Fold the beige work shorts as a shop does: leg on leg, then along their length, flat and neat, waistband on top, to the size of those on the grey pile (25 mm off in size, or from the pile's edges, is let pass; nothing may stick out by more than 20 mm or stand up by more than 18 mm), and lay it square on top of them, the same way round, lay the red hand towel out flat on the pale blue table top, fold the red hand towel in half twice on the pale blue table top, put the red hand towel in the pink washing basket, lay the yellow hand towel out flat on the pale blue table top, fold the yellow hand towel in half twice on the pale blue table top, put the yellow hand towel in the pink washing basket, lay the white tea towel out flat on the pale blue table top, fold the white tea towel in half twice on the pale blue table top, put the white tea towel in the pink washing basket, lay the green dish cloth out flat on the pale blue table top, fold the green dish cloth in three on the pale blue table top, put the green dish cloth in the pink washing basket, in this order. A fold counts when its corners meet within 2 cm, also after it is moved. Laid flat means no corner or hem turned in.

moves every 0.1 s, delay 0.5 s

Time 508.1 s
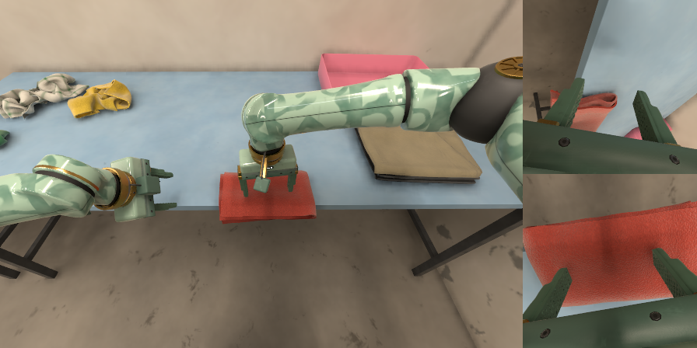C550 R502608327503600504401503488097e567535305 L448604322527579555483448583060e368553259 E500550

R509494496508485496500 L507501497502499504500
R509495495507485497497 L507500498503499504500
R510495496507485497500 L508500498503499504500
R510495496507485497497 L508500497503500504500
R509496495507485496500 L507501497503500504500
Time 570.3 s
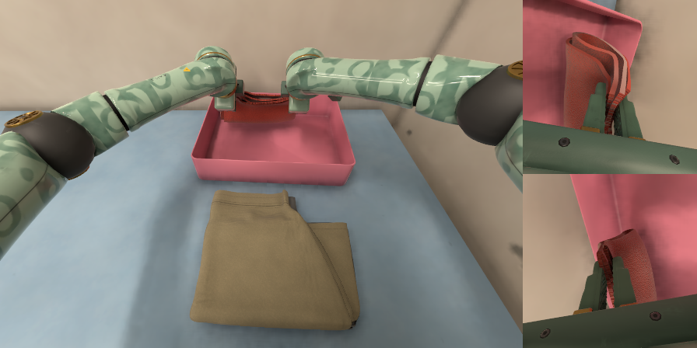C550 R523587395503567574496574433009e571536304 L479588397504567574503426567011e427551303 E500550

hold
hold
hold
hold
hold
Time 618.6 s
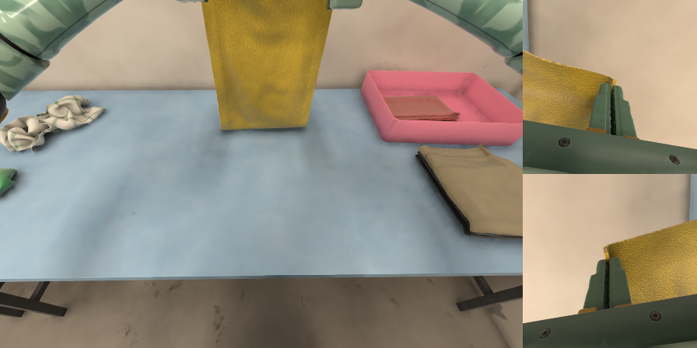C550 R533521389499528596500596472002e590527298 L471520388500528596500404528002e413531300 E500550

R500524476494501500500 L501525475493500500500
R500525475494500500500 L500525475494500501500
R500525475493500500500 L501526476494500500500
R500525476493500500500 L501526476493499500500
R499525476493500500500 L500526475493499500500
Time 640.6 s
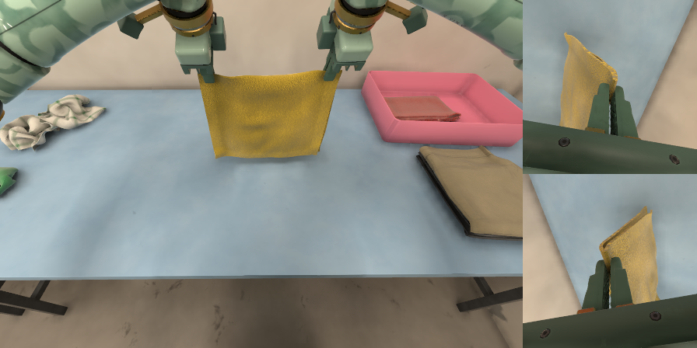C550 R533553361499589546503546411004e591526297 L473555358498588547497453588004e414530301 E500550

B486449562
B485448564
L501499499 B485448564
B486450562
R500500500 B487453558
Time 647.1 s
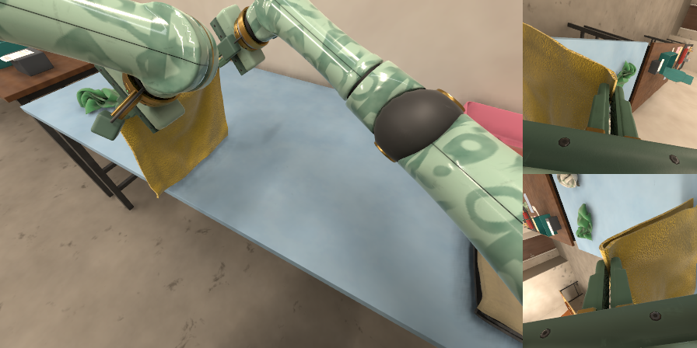C550 R468556384431559542551581470004e547544304 L438558333431559541449419530004e411499289 E500550

hold
hold
hold
hold
hold
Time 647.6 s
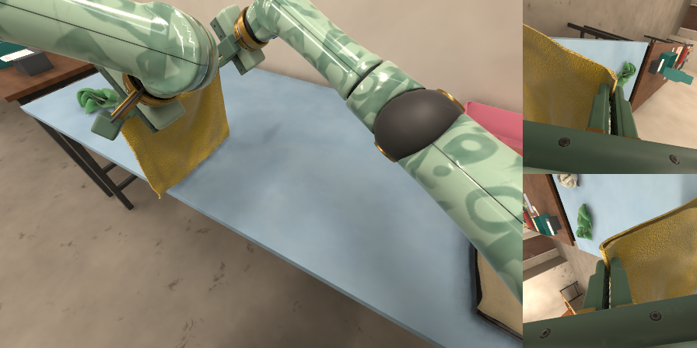C550 R468556384431559542551581470004e547544304 L438558333431559541449419530004e411499289 E500550

R504503497 L504503497501500501500
R508508494 L509508494
R514514491500499501500 L515513491
R519517489 L519516489e518504509
R521518487 L521518488500500499500
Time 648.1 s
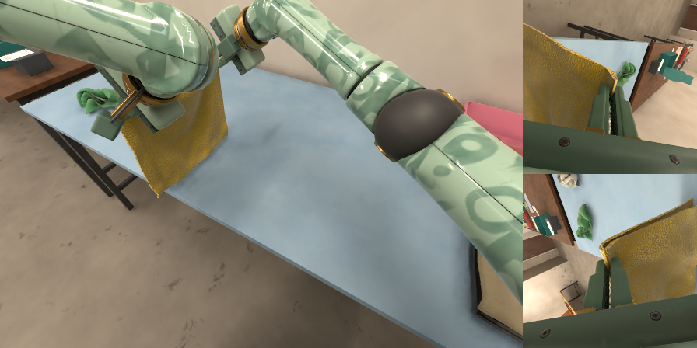C550 R468556384431559542551581470004e547544304 L438558333431559541449419530004e411499289 E500550

R521516486499499499500 L522517487500500498500
R522515486498499497500 L523515486499500498500
R523514486498500497500 L524515485498500497500
R524514486499500497500 L524515485498500496500
R523515485498499497500e526506494 L523515486498499496500
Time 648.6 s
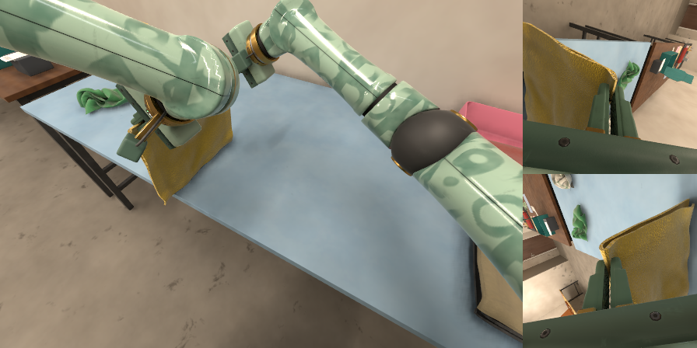C550 R476564379430558541550581470004e560553304 L446565328430559542450419530004e420500292 E500550

R521516486498499496500 L522516487498499497500e518510507
R520518487498500496500 L520518488498500497500
R519521488498500496500 L519521488498500496500
R519521488498499496500 L518522489498500496500
R518522488498499496500 L518522489498500496500
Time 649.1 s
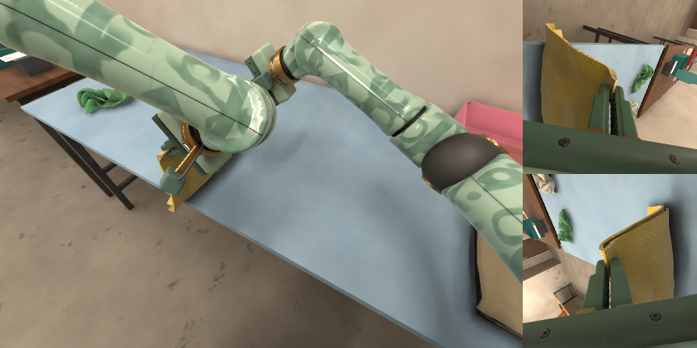C550 R488572372433563540554578468004e574559301 L458574321433563540446423532004e432501295 E500550

R518523489498500497500 L518523489498500496500
R518523489497500497500 L518523488498500496500e514519506
R519522488497500496500 L519522488498500496500e513520506
R519520487498499496500 L519521488498500495500
R520520487498499496500 L520520488498500495500
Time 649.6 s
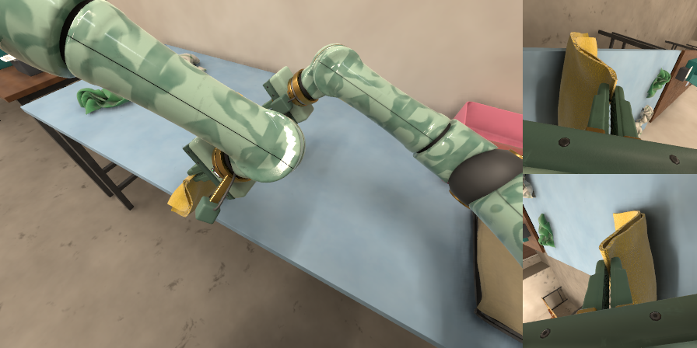C550 R498583366437569537559573465004e583564297 L468585315437568537441427535004e441508299 E500550

R520519487498500496500 L520519488498500496500
R521519487497500496500 L520520488498500496500
R521519487497500496500 L521519488498500496500
R521518487497500496500 L521519487498500496500e513520501
R522518486498500496500 L522518486498500496500
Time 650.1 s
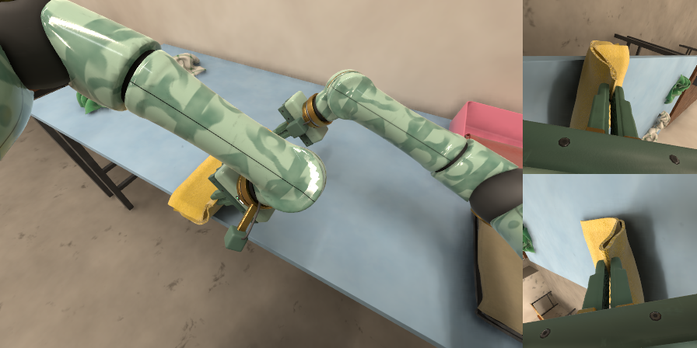C550 R509595360442574534564568463004e592568292 L478596309442574534436433538004e449517301 E500550

R522517486498500496500 L522518486498500495500
R522518486497500496500 L522517486498500495500
R522517487497499496500 L522517487498501496500
R522516486498499496500 L522516487498501496500
R522514486498500496500 L522515487498500496500
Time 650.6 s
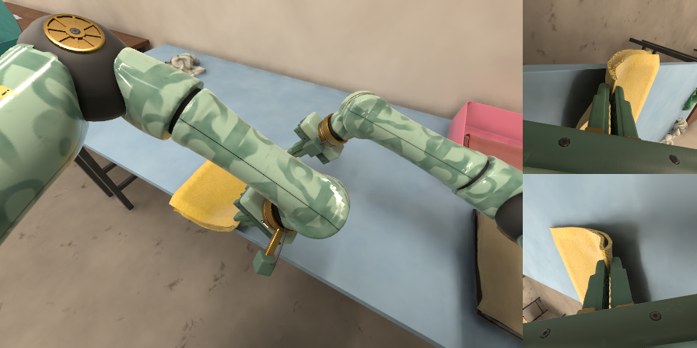C550 R519604354446578531567562460004e598570287 L488606303446578532433438540004e456525302 E500550

R518511488 L518512489498500497500e511516496
R513508492499500498500 L513508491e507513497
R507504496499500498500 L507504495e503507499
R502501498 L502501498500500499500e500501500
hold
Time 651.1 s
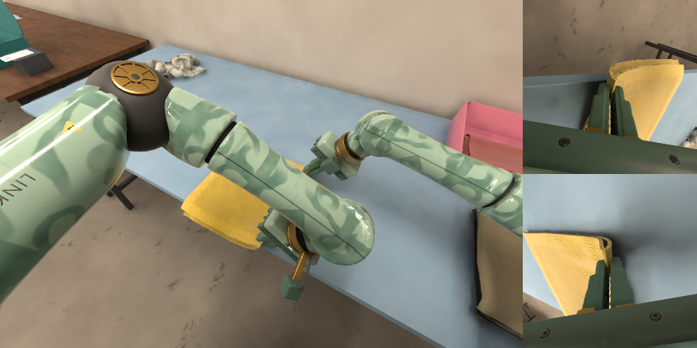C550 R530614347452583528572556458004e606571280 L500615296452583529429444542004e465534300 E500550

hold
hold
R502499499498500496510 L501499499497500496510
R503499498495500492519 L502499498495500492519
R503498498494501490500 L503499498494500490500
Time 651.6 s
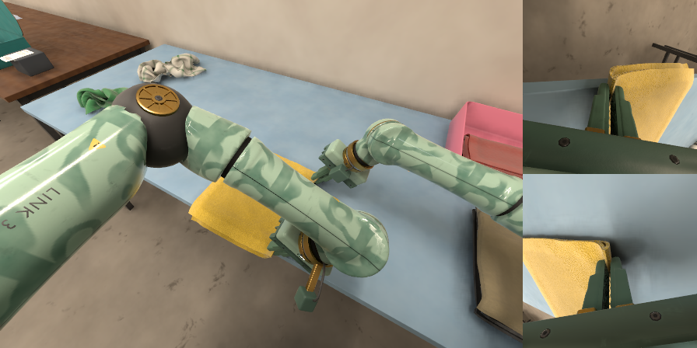C550 R535617344454585527573553457004e610571276 L505618293454584528427446543004e469539299 E500550

R503498498494501490511 L503499498494500490511
R505498498495500491500 L504499497494500490500
R505498498495499491512 L504499497494500491512
R505499497495500491500 L504499497495500492500
R504499496495500492512 L504500497496500492512
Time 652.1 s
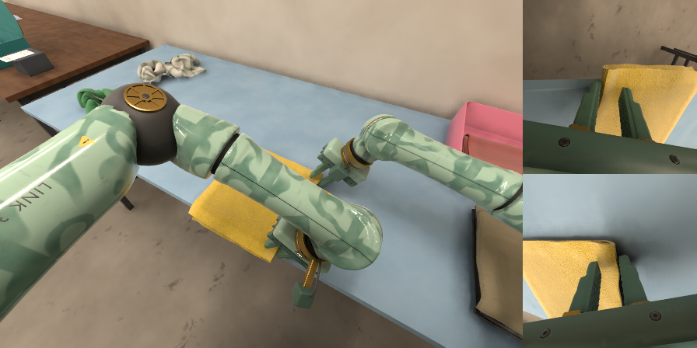C550 R536617344460589523576546455023e609570278 L506618293460589524424454545023e465540300 E500550

R504499497495500492500 L505500496495500492500
R505498497495500491507 L504499497495500492507
R503497498496500492500 L503497498496500492500
R502494498497500494500 L502495498497500493500
R502487499497500495500 L501488498497500495500
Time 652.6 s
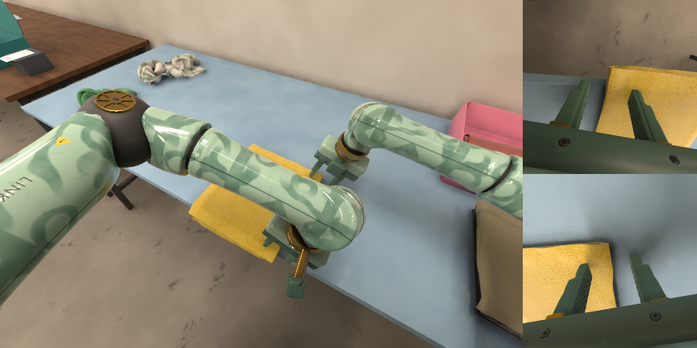C550 R538617342476596514582528451058e605565284 L508618291476596514418472549058e455544303 E500550

R501479499497500496500 L501479499497500496500e490493502
R500471500498500496500 L500471500498500496500e490487502
R499468500498500497500 L499469500498500497500e492483502
R499478500499500498500 L499479500
L500493499
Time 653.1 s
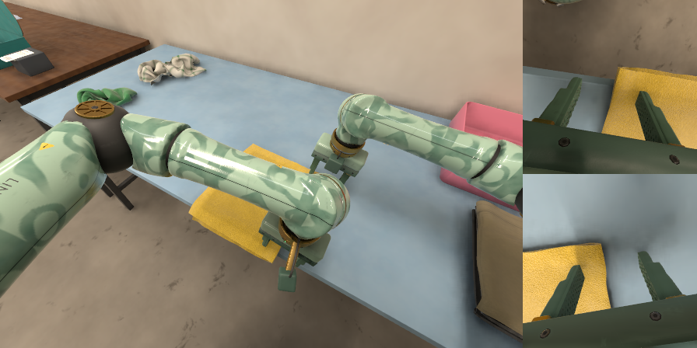C550 R540614341490599506585512449065e600560290 L510615290490599506415488551065e446547304 E500550

hold
hold
hold
B499504496
B496512488
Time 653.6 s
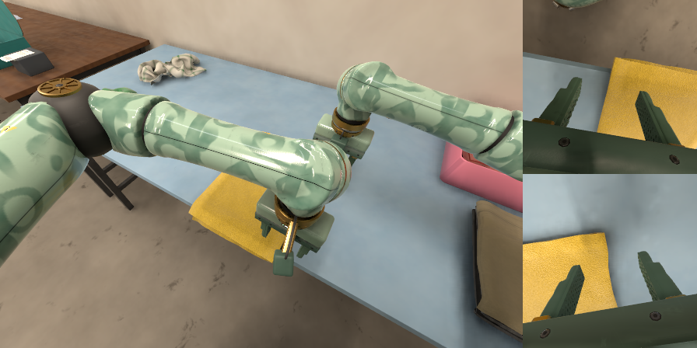C550 R540603341494600503586507449065e599553293 L510604290494600503414493551065e442541305 E500550

B493521479
B491529472
B489536464
B487543457
B486549452
